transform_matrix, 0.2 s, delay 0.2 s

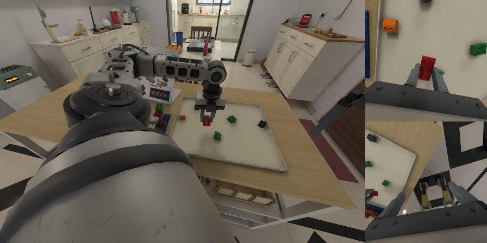R 403 26 263, 0 0 -100, 0 -100 0, 110. L 360 369 76, 0 1 -100, 84 -54 0, 31. Base. Head 62 44. Camera 79 72 448, 34 63 -70, 88 -47 0
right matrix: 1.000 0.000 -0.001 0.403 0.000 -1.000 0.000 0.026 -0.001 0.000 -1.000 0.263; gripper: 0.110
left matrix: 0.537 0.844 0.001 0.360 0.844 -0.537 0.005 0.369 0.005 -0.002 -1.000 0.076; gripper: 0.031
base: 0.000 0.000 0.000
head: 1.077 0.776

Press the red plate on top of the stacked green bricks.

right matrix: 1.000 0.000 0.000 0.402 0.000 -1.000 0.000 0.027 0.000 0.000 -1.000 0.263
left matrix: 0.564 0.826 0.002 0.296 0.826 -0.564 -0.002 0.443 0.000 0.003 -1.000 0.122; gripper: 0.000
head: 1.074 0.775
